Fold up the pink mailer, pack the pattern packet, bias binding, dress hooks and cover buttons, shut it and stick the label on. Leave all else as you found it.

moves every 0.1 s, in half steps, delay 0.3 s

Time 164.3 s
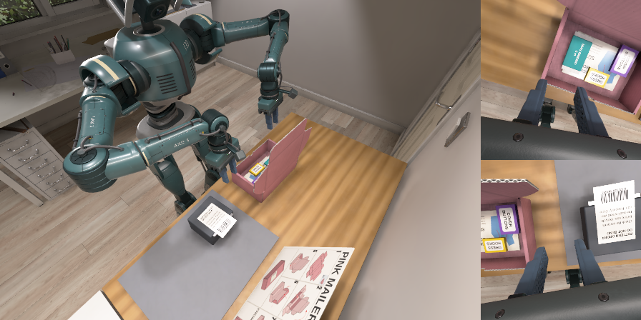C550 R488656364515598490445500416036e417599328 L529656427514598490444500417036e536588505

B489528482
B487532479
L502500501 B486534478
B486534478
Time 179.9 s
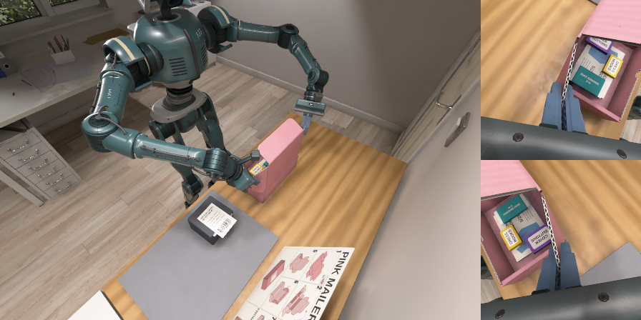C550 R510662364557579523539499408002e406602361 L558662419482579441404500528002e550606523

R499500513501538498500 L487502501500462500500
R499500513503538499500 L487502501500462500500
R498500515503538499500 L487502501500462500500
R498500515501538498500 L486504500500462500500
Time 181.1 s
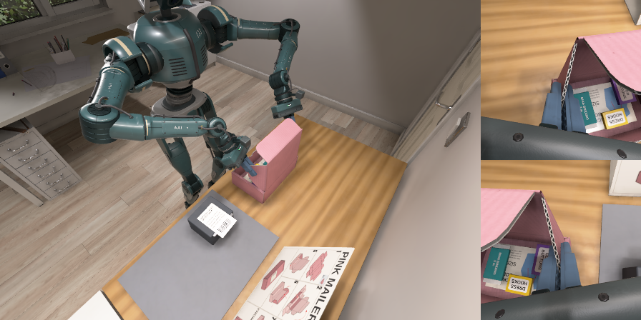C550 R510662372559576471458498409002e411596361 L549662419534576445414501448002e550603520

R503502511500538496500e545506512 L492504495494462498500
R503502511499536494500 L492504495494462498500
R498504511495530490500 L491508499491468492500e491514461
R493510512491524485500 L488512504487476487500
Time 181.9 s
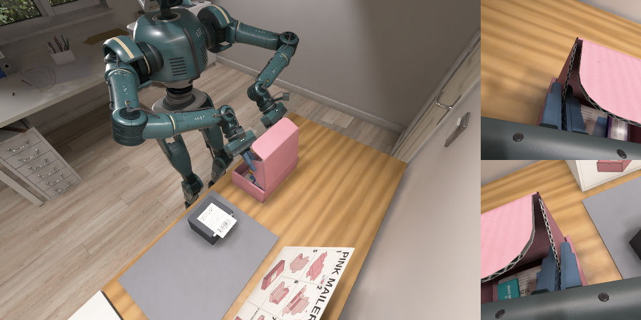C550 R509664378553564444425505434003e424604365 L544664418562565456445497417002e547611505

R479526511473494478500 L487528520480508468500e492534505
R480526509473492478500 L489528521480508468500
R483526508473494478500e507540511 L491530518480506468500
R483528508473494478500e502550515 L492530516480504468500
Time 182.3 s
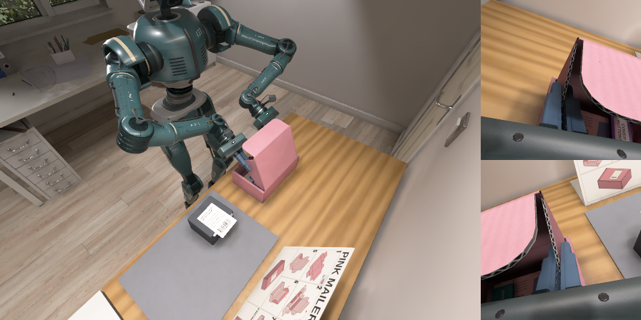C550 R505669381565541436428504431003e424612366 L540668422571542443439495421002e546619507

R486530508473496476500e494566520 L493532515480502468500
R486530508474498477500e489570521 L491530514480502471500
R492518505485500483500e492548516 L496522510486500482500
R497508501 L500510507495498492500
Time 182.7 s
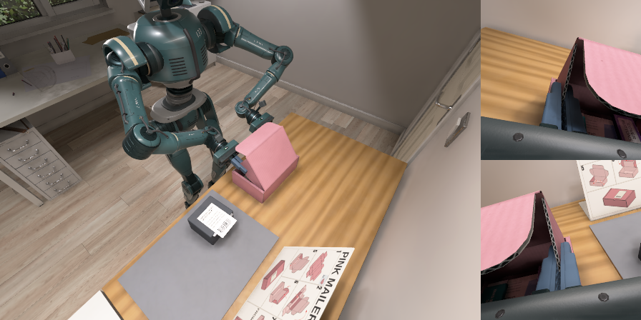C550 R502674383573516434433502426003e424623370 L538674425574516435434498425002e543627507

hold
L503504502
hold
R498500499502502501511
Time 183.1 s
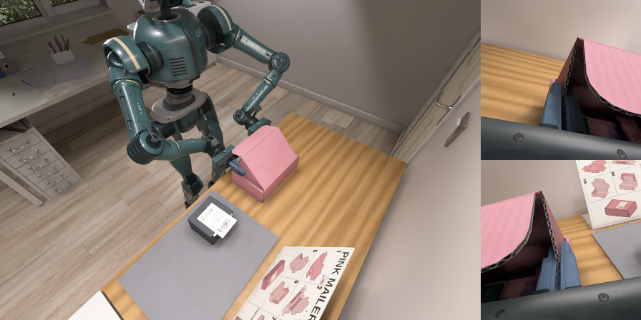C550 R501677383574505433433501426003e423629372 L537676426575506434434498425002e541631505

R497498501
R494498506502500501500e487510499
R481498519504500505500e474514496
R464496531508500510500e468512494
R457492539510500514500e463514495
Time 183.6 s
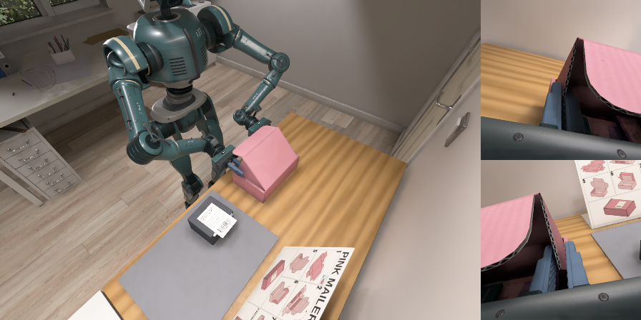C550 R501676384574506433433502426014e422630371 L537677426575506434434499425002e541631505

R459492535509498515500e462510493
R465492511504490519500
R470492484498482525500
R474490470496476528500
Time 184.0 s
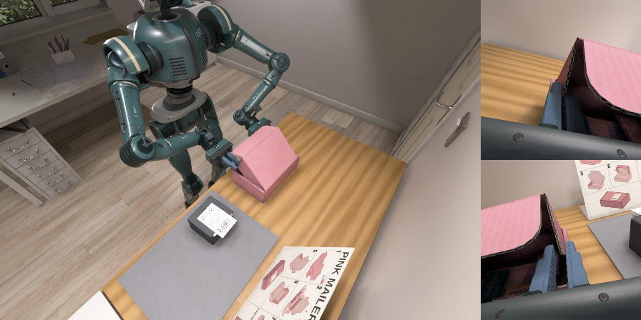C550 R492675391573517434433501426014e415633370 L537677426575506434434499425002e541631505

R474492470497476531500
R474492470497476531500e428440476
R474490470495476530500e422442481
R479484470495476530500e424446490
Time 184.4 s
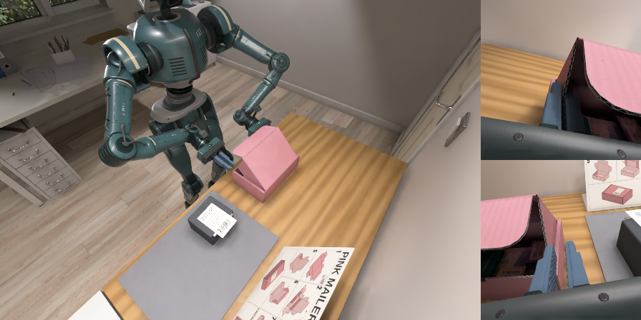C550 R486673387578531445446488417014e403621364 L537677426575506434434499425002e541631505

R482480472495476530500e428446495
R489472476495476530500e438444497
R495468482496476528508
R505464489497476531500
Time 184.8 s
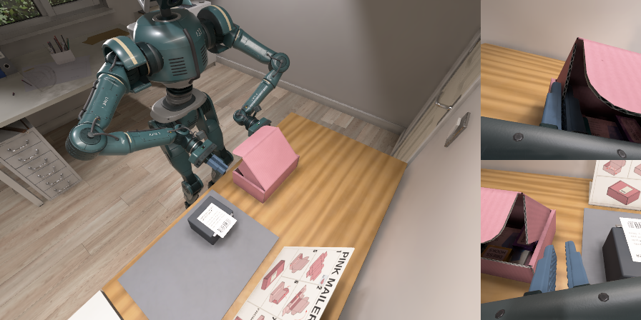C550 R482670380578547458466475410014e387610361 L537677426575506434434499425002e541631505

R510462495497476531514e493450500 Le500500500
R515462502495476530500
R517466506496476528510
R521466508495476530500e533448500
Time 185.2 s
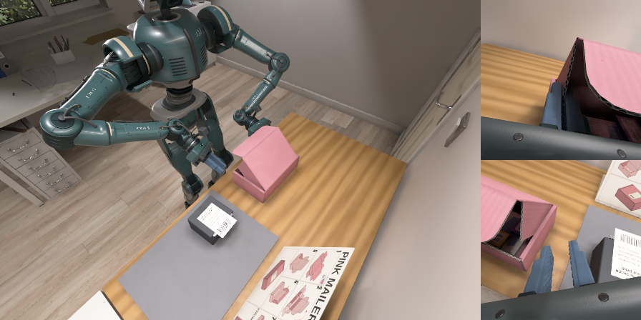C550 R482663378572562470489467406030e382598361 L537677426575506434434499425002e541631505

R523470512495476530510e538452500
R524474518497476531500e554452504
R527478522497476531510e564446507
R526484526495476530500e565446510
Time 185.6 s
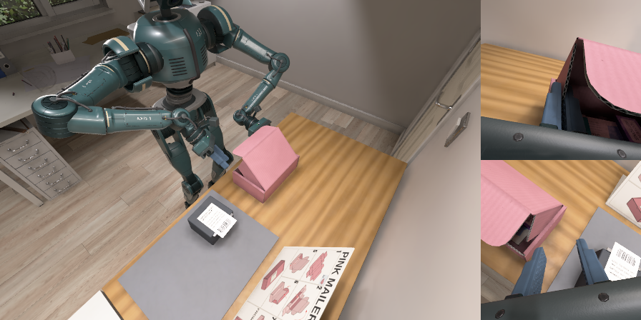C550 R486656380562575479512464407049e387588361 L537677426575506434434499425002e541631505

R525492528495476530505
R526494530495476530500
R526496533495476530500
R525500532495476530500
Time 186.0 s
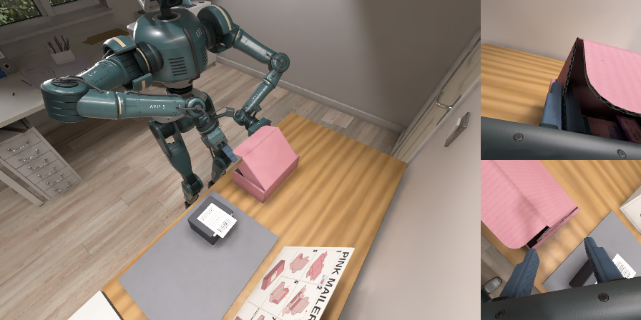C550 R491652385547587486536467413064e401577363 L537677426575505434434499425002e541631505

R525502532497476531500
R525502532497476531500
R526502533496476528500
R530506538496478526500
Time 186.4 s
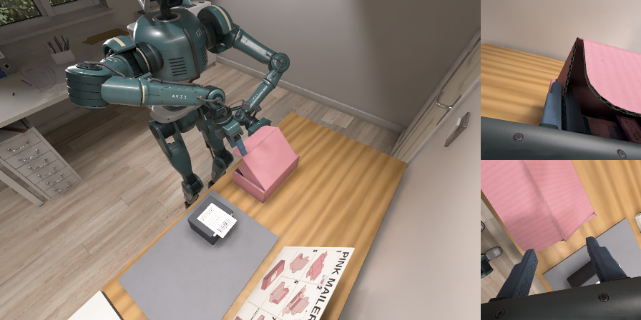C550 R496652391529595491557475422064e416572367 L537677426575505434434499425002e541631505

R534516543496482521500
R538540548497490512500e575518538
R538562545e567530533
R524550529e543522522
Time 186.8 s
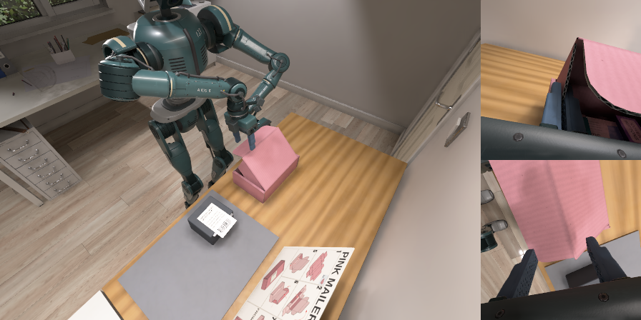C550 R503653399512599491573485433064e432573373 L537677426575506434434499425002e541631505

R510518511
hold
hold
L498500503499500502512
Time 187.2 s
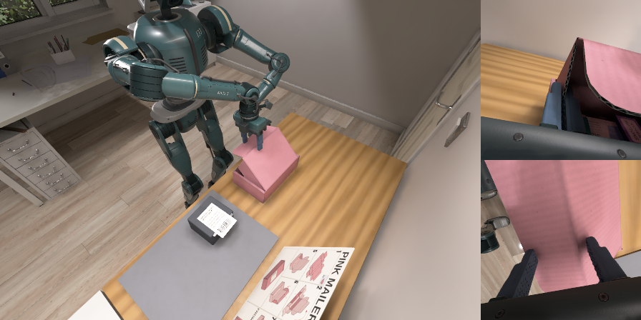C550 R508662406510599491574487434064e441577378 L537677426575506434434499425002e541631505

L493500507501500503500e498510515
L477498518506500506500e497516527
L463494529508500510500
L455490538510500511500
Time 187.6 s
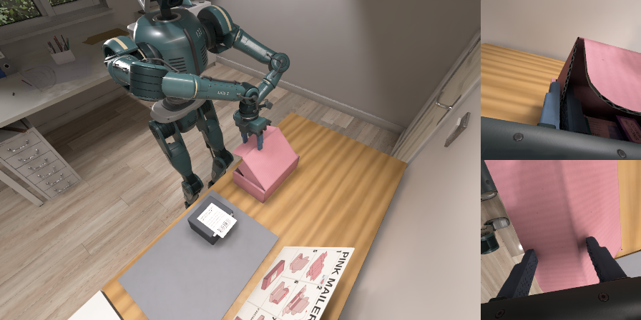C550 R508662406510599491574486434064e441577378 L537677427575506434434499425014e541632507

L460492537511500512496
L480506525514500516500
L501518513515502517497e509484515
L515524507515502517500e512478515
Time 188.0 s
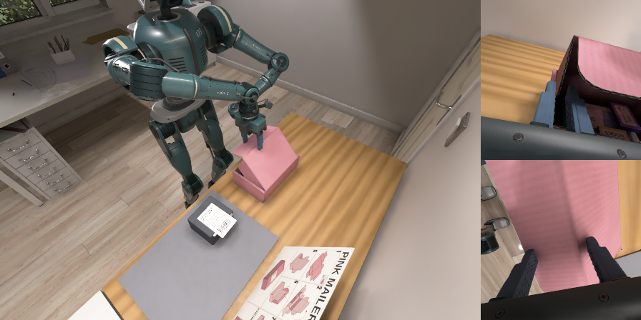C550 R508662406510599491574486434064e441577378 L529675434574517435434499425010e541633512

L517526506515502517497
L512530500510502511500
L505530496
L500522496
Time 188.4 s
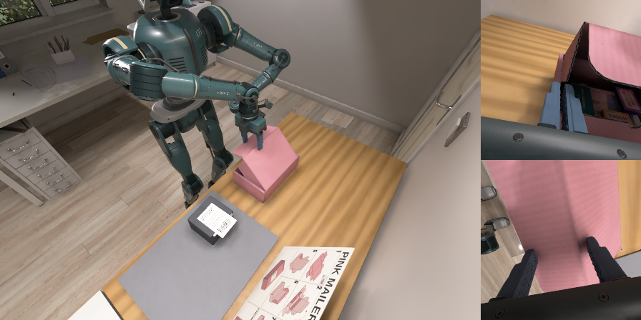C550 R508662406510599491574486434064e441577378 L530680436570533437433500425000e543630515

hold
hold
hold
R503518502492498490500
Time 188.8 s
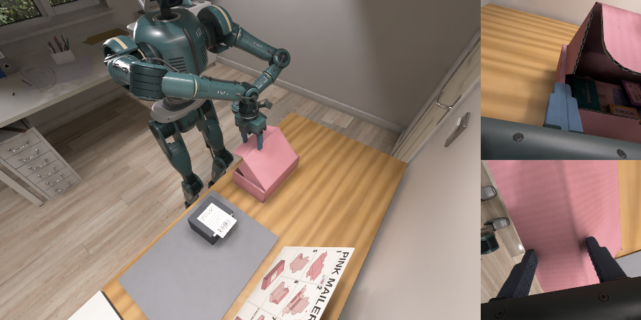C550 R508662406510599491574486434064e441577378 L531683435570534437433500426000e543631515

R507534504482498479500
R508540503478498474500
R510536495478500474496
R511534490478500474500
R512532489478500474496
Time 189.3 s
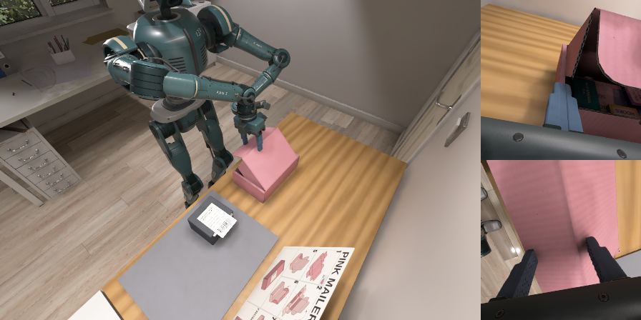C550 R509666406520597483572474436064e443576380 L531683435570534437433500426000e543631515

R511528490479500477500e517528506
R510524492481500478496e511540497
R506520494483500482500e508536495
R501516498486500484496
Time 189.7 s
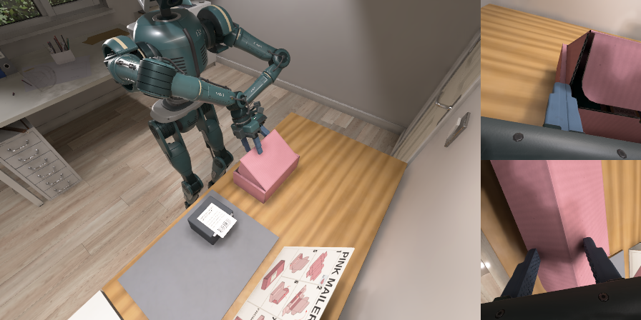C550 R510672405537587468566451442057e446579381 L531683435570534437433500426000e543631515

R496514502490500489500
R490514508494502491496e504528498
R486512510
R485514512498500499496
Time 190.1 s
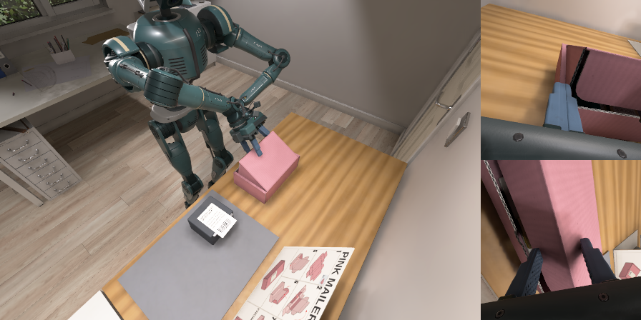C550 R511676404547578459559437449050e448586381 L531683435570534437433500426000e543631515

R491510506
R495506504502500501496
hold
R500502500502500501497
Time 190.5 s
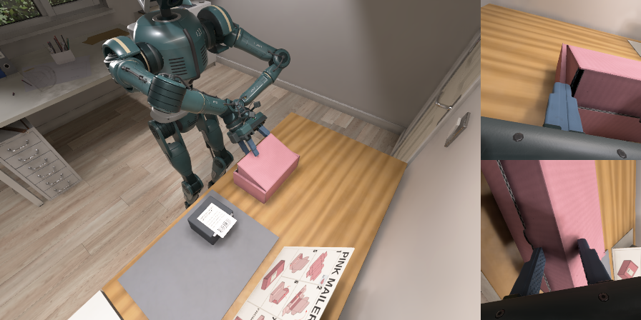C550 R509678406550575457557434450043e449589381 L531683435570534437433500426000e543631515

R498504499501500503511
R493510503508500510500
R486520508518498521521 L500504500505500503500
R485526509521498523500 L503492502513498513500
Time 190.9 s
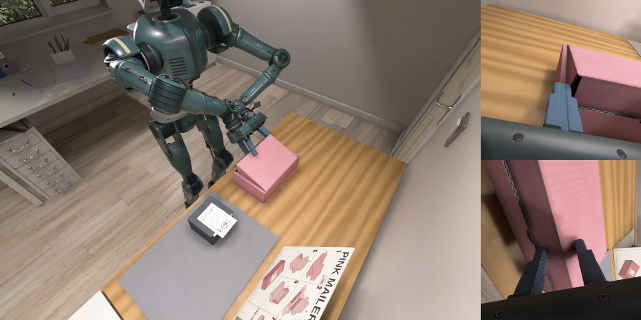C550 R508678407549576457557435450037e449589381 L531683435570534437433500426000e543631515

R486532510519500522506 L506480506521496523500e517460506
R487534509518500521500 L513470506525496528500
R490530508514500518500 L517470506526498530500
R495522504 L521472508524500529500
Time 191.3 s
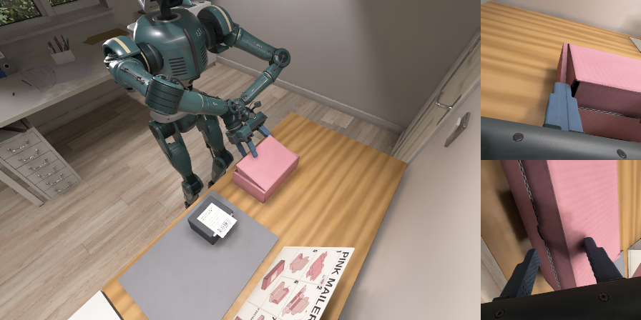C550 R506682408540585467565448444062e447590379 L531682435568541440434500425000e544627516

R499518502 L521472508524500529500
L524472508526500530500e513440517
L522472507525500528500
R500502500 L511482505514500518500
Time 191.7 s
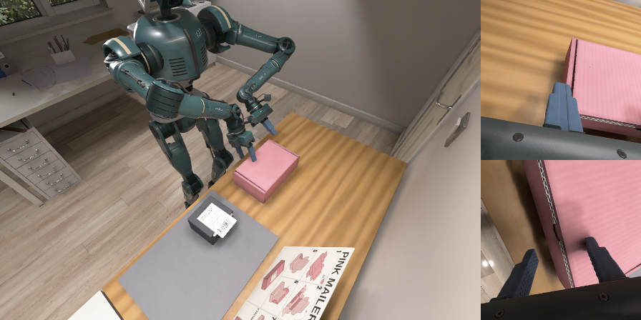C550 R504688410531591473569459440063e447592379 L535676437558565450434500424000e548616521

hold
hold
hold
hold
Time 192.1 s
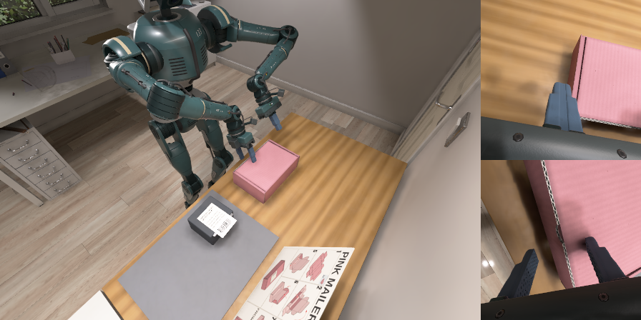C550 R504688410531591473569459441063e447593379 L538671438546579460434500425000e550609523

hold
L500502500
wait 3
R500470500503510499500 L498500496503502502530
R498442499503520499500e490460496 L493498493504504505500
R499436494502530497500e493460500 L492496490504504505500
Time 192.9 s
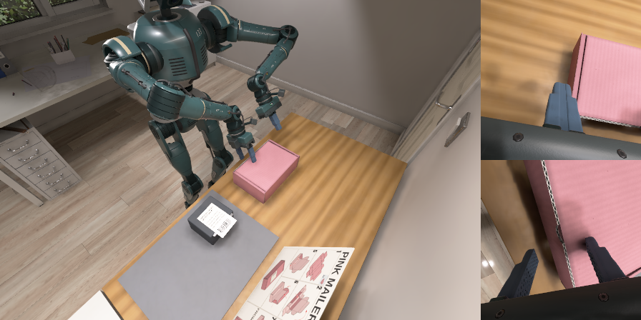C550 R504688410531591473569459441063e447593379 L538672438546579460434500425000e549609523

R496454491502536497500e496472502 L491498492504504505500
R495466482503540495500 L491500492505504508500
R490474475503540495500 L491498492505504508500
R486480470503538495500 L491498492504504505500
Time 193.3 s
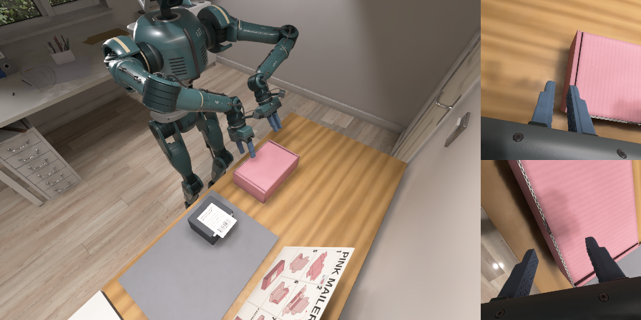C550 R504678409527591469556459428062e446586379 L537671436543582461432500426026e550608521

R484488466502538497500 L491498492504506505500
R484492466500538496500 L491498492503506507500
R484496466500540496503 L492498490503504507500
R483496463502540494500 L491498492506504506500
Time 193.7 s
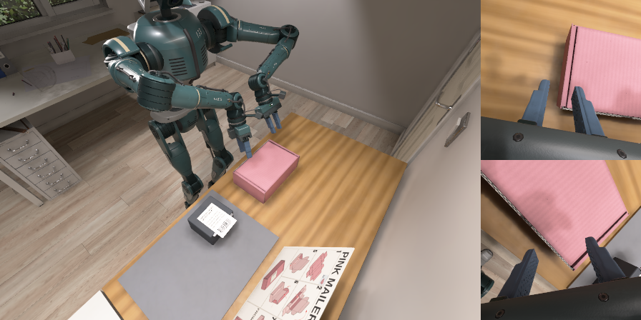C550 R501673403521591464531459414062e443585377 L535671435537585462430499429030e550607520

R483496463500538493500 L491498492506504506500
R483496463499538494500e490494494 L491498492504506505500
R482498465498538496503 L491498492503506507500
R483496463499540494500 L491498492505504508500
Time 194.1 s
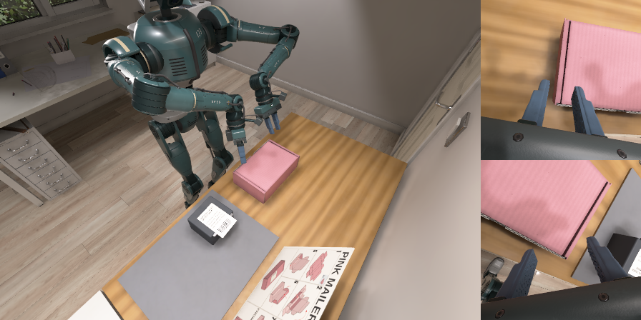C550 R497672395514591460504459409065e439585374 L533670433532588464428498431030e550607518

R482498465499540494500 L491498492505504508500
R483496463499540494500 L492498490504504505500
R483496463498538496504 L491498492504506505500
R485496464498538496500 L491498492504506505500
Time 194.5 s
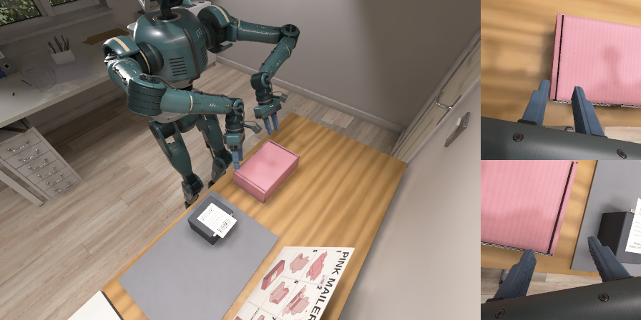C550 R494671388505590456477459412068e437585373 L531670431527590466425497433030e550606516

R482498465498538496500 L491498492503504507500
R482498465496538495500 L491498492503504507500
R483496463496538495503e493500496 L491498492506504506500
R484496466496538495500e497500498 L492498490506504506500
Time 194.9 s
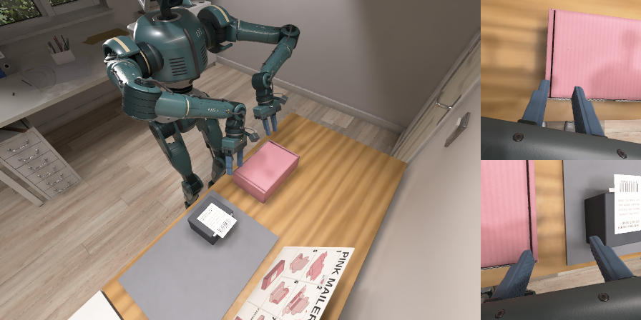C550 R490671381496589455452459423072e435587371 L529670429522592467423496436030e549605514

R483496463495538497500e495502497 L491498492504506505500
R482498465497538498500e495504497 L491498492503506507500
R483496463497540498504 L491496492503504507500
R484496466495538497500 L491498492504504505500
